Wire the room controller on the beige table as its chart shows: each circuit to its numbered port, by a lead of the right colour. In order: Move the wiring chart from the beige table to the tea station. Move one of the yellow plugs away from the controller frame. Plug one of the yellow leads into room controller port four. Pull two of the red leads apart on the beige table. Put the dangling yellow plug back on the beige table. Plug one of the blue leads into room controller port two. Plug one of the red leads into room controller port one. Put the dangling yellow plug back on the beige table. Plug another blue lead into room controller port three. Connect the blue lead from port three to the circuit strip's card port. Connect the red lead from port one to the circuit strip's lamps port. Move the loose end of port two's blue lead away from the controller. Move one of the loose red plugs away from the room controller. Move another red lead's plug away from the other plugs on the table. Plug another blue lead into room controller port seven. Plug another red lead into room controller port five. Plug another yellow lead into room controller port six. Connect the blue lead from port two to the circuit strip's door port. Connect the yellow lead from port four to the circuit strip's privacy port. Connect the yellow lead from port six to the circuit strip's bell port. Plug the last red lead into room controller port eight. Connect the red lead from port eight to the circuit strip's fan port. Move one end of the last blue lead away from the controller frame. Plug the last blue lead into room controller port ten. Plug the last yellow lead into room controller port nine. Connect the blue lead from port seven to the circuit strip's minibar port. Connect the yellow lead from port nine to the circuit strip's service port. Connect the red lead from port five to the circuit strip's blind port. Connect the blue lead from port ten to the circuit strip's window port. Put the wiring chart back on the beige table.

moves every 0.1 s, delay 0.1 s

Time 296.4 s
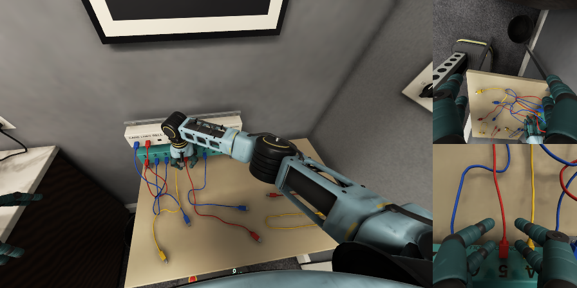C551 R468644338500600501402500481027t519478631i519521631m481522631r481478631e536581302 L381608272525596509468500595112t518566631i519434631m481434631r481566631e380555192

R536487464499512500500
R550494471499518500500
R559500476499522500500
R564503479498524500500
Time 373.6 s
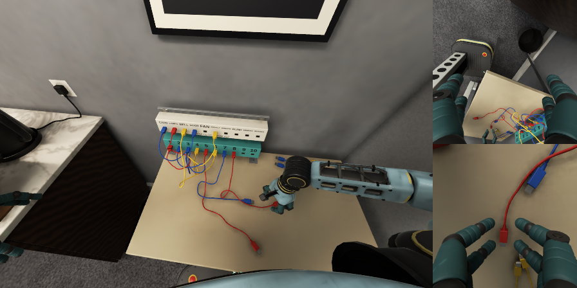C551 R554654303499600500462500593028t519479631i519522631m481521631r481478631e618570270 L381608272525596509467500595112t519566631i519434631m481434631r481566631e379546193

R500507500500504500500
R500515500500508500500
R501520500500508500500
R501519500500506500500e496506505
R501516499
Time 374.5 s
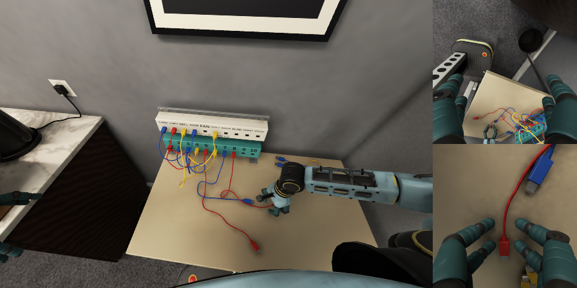C551 R555663303499600499471500596028t519479631i519522631m481521631r481478631e616574272 L381608272525596509467500595112t519566631i519434631m481434631r481566631e380546193

hold
hold
R501502499t500506500i500495500m500495500r500505500
R501503499
R501503499t500506500i500495500m500495500
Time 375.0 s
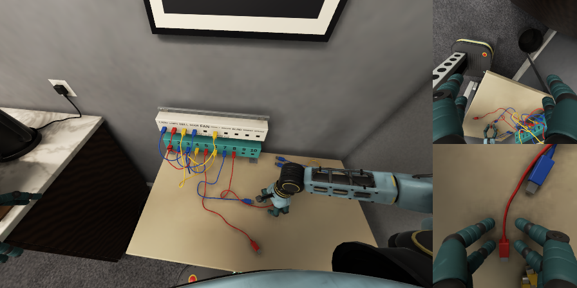C551 R554664303499600499471500596023t519482631i519520631m481519631r481480631e615574272 L381608272525596509467500595112t519566631i519434631m481434631r481566631e380546193

Rt500506500i500495500m500495500r500505500
Rt500506500i500495500m500495500
Rt500506500i500495500m500495500r500505500
Rt500506500i500495500m500499500r500500501
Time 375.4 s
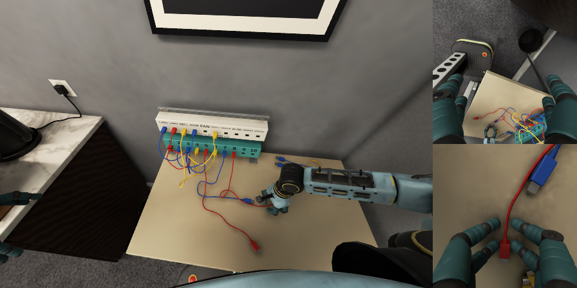C551 R555664304499600500471500596009t519489631i519514631m481515631r481485631e615574273 L381608272525596509467500595112t519566631i519434631m481434631r481566631e380546193

Rt500506500i500495500r500499500
Ri500495500
Rt500506500i500495500
Ri500494500
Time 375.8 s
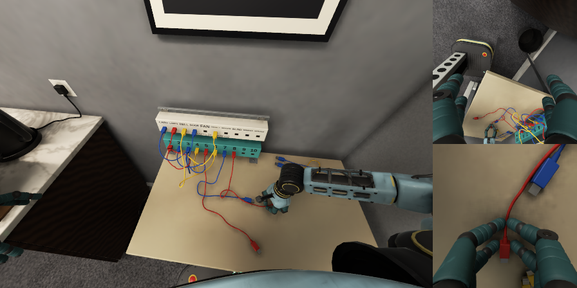C551 R554664304499600500471500596000t519494632i519510632m481515631r481484631e615574273 L381608272525596509467500595112t519566631i519434631m481434631r481566631e380546193

Rt500505499i500493499r500501500
Ri500492499
Ri500491499
Rt500509496i500488495m500491497r500509497
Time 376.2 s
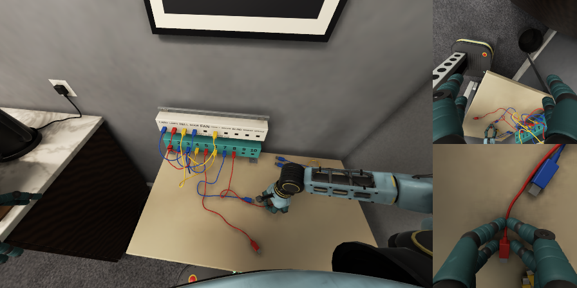C551 R554664304499600500471500596000t519495633i519509633m481515631r481484631e616574273 L381608272525596509467500595112t519566631i519434631m481434631r481566631e380546193

Rt500520489i500473484m500475488r500525488
Rt500529481i500461470m500463477r500537477
Rt500530479i500459466m500462473r500538473
hold
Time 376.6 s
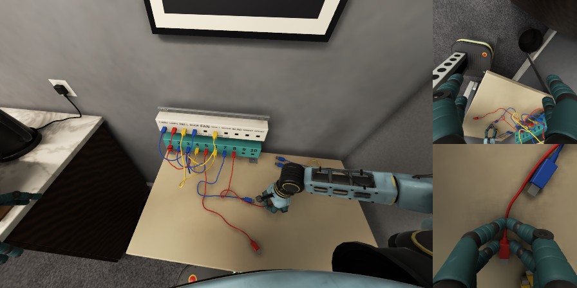C551 R554664304499600500471500596000t519498632i519507632m481512631r481487631e616574272 L381608272525596509467500595112t519566631i519434631m481434631r481566631e380546193

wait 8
R501496498
R501488498
R498472499500498500500
R493458498500495500500
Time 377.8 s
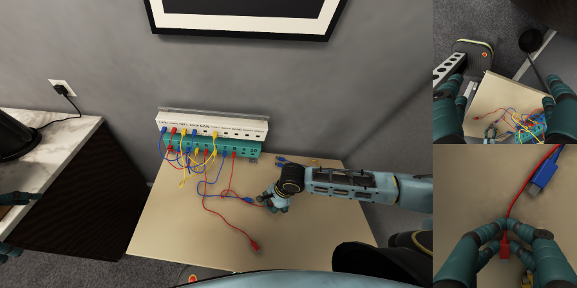C551 R554662303499600500471500596000t519498632i519507632m481512631r481487631e616572272 L381608272525596509467500595112t519566631i519434631m481434631r481566631e379546193

R483448495500488500500
R474445493500482499500
R467445492500477499500
R463447493500475499500
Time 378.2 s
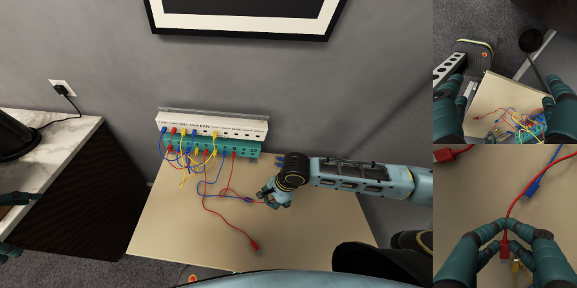C551 R548644302499600500457500590000t519498632i519507632m481512631r481487630e616569274 L381608272525596509467500595112t519566631i519434631m481434631r481566631e379546193

R459452499500474499500
R455458508500475499500
R452465519500477499500t499528480e457509547
R449470526500478499500
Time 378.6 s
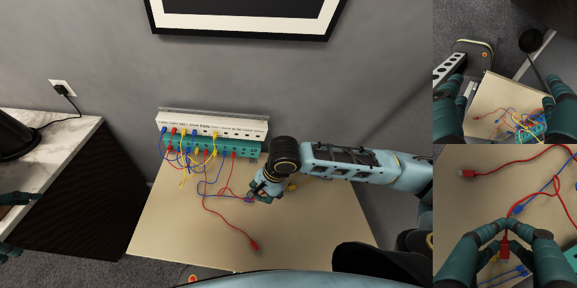C551 R534628303500600500433500574000t519498631i519507632m481512631r481487630e606573287 L381608272525596509467500595112t519566631i519434631m481434631r481566631e379546193

R448472530501478499500
R447474530502478500500
R447475531502479500500
R447476531502479500500
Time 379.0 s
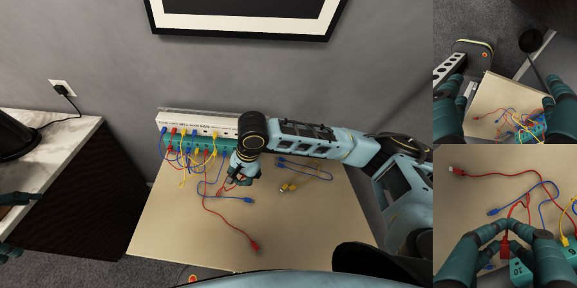C551 R516619313502600501416501554000t519498631i519507632m481512631r481487630e588573301 L381608272525596509467500595112t519566631i519434631m481434631r481566631e380546192

R447478532502479500500
R447479533502478501500
R449481533502479501500r500537474
R453484534503480501500
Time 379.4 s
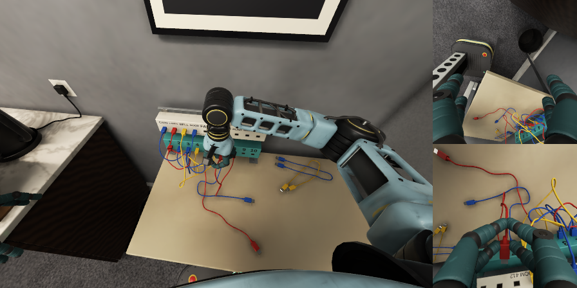C551 R497612325502600502405501531000t518498631i519507632m481512631r481487630e568569309 L381608272525596509467500595112t519566631i519434631m481434631r481566631e380546192

R466494535503485501500
R481505536502490501500
R494517533t500525482i500463470m500465476r500535477
R501524528i500462470
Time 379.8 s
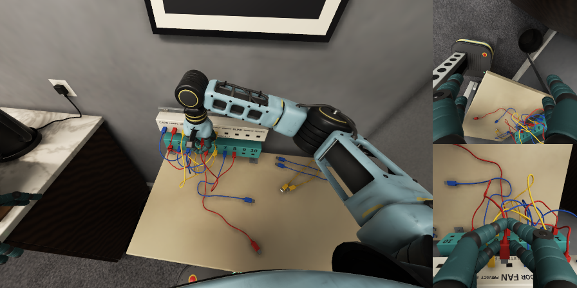C551 R486610337502600503401501514000t518498631i519507632m481512631r481487630e557567310 L381608272525596509467500595112t519566631i519434631m481434631r481566631e380546192

R504525519502500501500t500528480i500459467m500462473r500537474
R504521512t500527481i500459467
hold
R502506502
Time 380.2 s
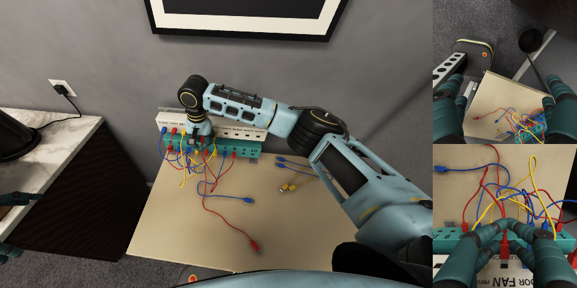C551 R486618343501600504401501513000t519498631i519507632m481512631r481487630e555569309 L381608272525596509467500595112t519566631i519434631m481434631r481566631e380546192

R502501500
hold
hold
hold
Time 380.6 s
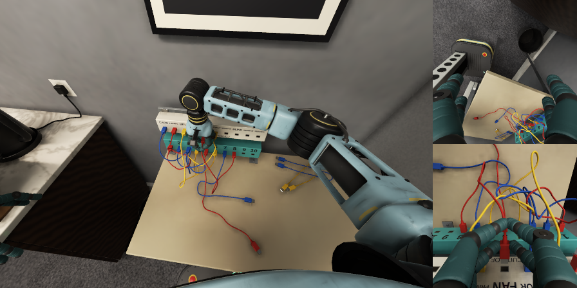C551 R486619344501600505401500513000t519498631i519507632m481512631r481487630e556569309 L381608272525596509467500595112t519566631i519434631m481434631r481566631e380546192

hold
hold
R502499499
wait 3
R502499503500499500500
R502499506500498500500
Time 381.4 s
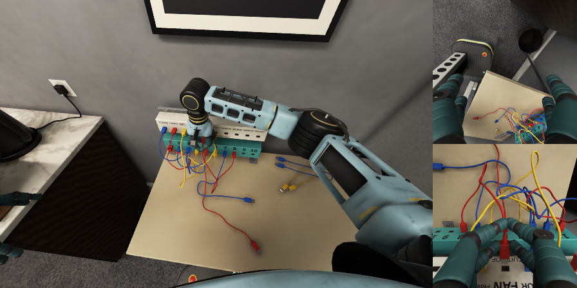C551 R487619344501600505401500513000t519498631i519507632m481512631r481487630e556569309 L381608272525596509467500595112t519566631i519434631m481434631r481566631e380546192

R502499508
R502499508
R502499507
R502499506
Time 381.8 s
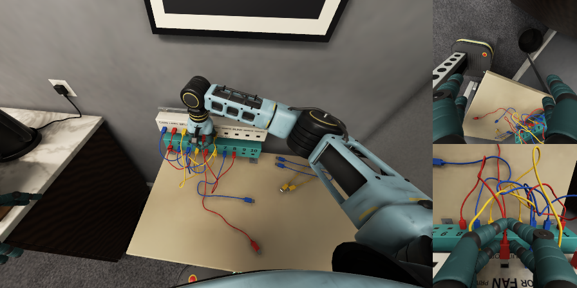C551 R487619347501600504401500512000t519498631i519507632m481512631r481487630e555569310 L381608272525596509467500595112t519566631i519434631m481434631r481566631e380546192

R502499505
R502499504
hold
hold
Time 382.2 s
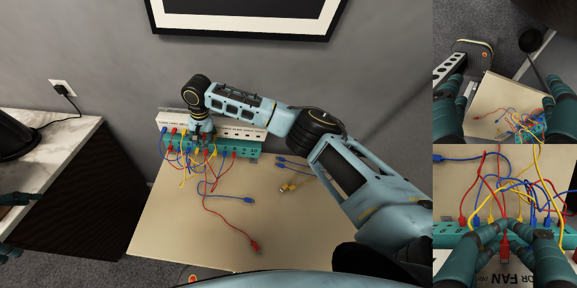C551 R487618349501600504401500512000t519498631i519507632m481512631r481487630e554568310 L381608272525596509467500595112t519566631i519434631m481434631r481566631e380546192

R502500501
hold
hold
hold
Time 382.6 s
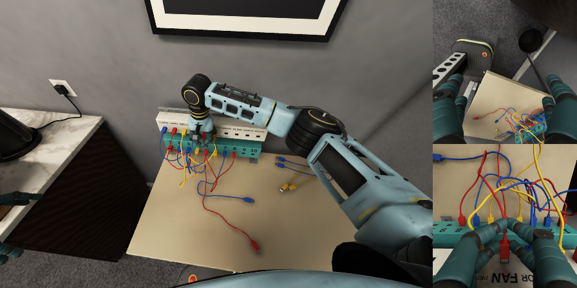C551 R487619349501600504401500512000t519498631i519507632m481512631r481487630e554568310 L381608272525596509467500595112t519566631i519434631m481434631r481566631e380546193

R502499504
R502499507
R503499511
R503500512
R504500512
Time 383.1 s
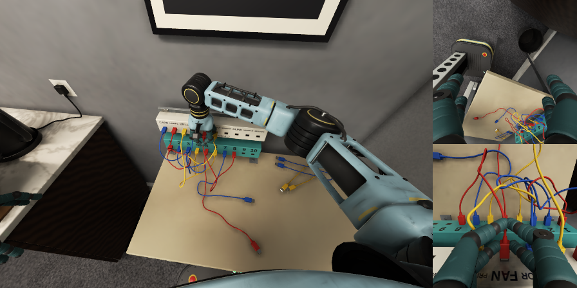C551 R487618351501600504401500511000t519498631i519507632m481512631r481487630e553568311 L381608273525596509467500595112t519566631i519434631m481434631r481566631e380546193

hold
R502501503e501496501
R502501499
hold
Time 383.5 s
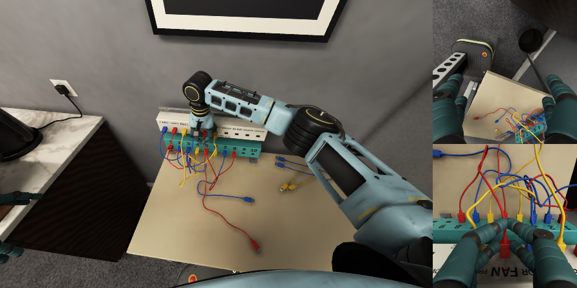C551 R488618352501600504401500512000t519498631i519507632m481512631r481487630e553567311 L381608273525596509467500595112t519566631i519434631m481434631r481566631e380546194

R502501499
hold
hold
R501499499
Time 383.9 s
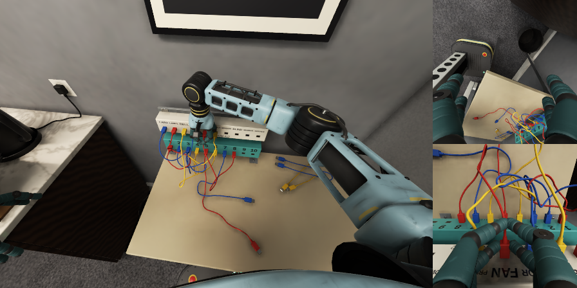C551 R488618351501600505401500512000t519498631i519507632m481512631r481487630e554567310 L381608272525596509467500595112t519566631i519434631m481434631r481566631e380546193

hold
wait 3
Rt500520486i500467475m500469480r500531480
R502500500t500501496i500488491m500487493r500513493
Rt500484500i500510498m500505500r500495500
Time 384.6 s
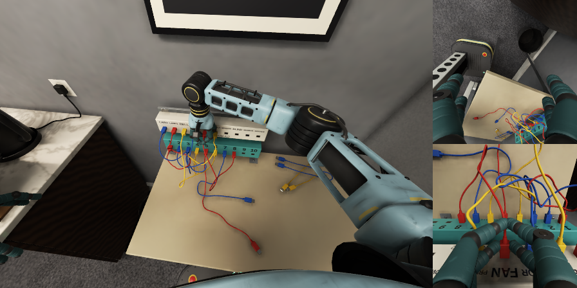C551 R487618351501600505401500512000t519498631i519507632m481513631r481487631e554566310 L381608272525596509467500595112t519566631i519434631m481434631r481566631e380546192

Rt500481501i500514500m500509501r500491501
Rt500483501i500514501m500510501r500491501
Rt500492501
Rt500498500m500502500r500498500
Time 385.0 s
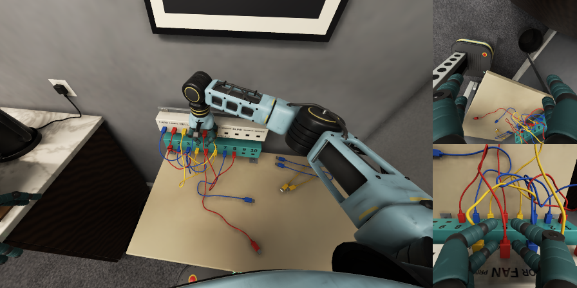C551 R488618351501600505401500512025t519479631i519519631m481521631r481479631e554567310 L381608272525596509467500595112t519566631i519434631m481434631r481566631e380546192

hold
hold
R501498499
R500495495
R500490489
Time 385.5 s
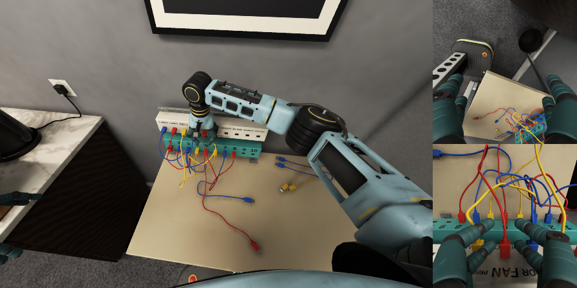C551 R488618351501600505401500512028t519478631i519521631m481522631r481478631e554566310 L381608272525596509467500595112t519566631i519434631m481434631r481566631e380546192

R500484478
R502479468500498500500
R514480468500493500500
R531486474499487500500
